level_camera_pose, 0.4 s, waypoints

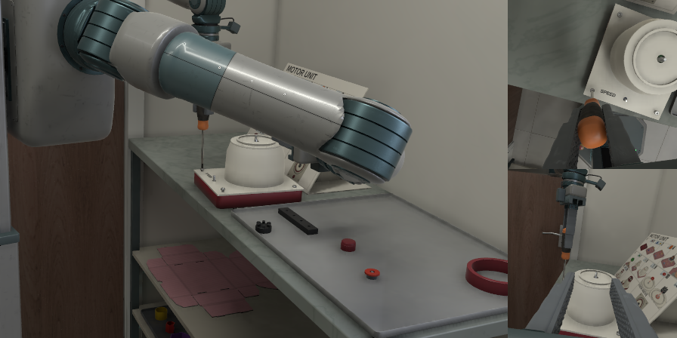R 95 356 1477, -42 5 91, 91 0 42, 50. L -104 355 1702, 0 100 -1, 75 -1 -66, 29. Base. Camera 554, 2 28 96, 100 -5 0
R524589619458505591591500542050 L474589676500600499575499434029 B500500500

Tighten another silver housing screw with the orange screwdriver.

L474590676500600499480499402019
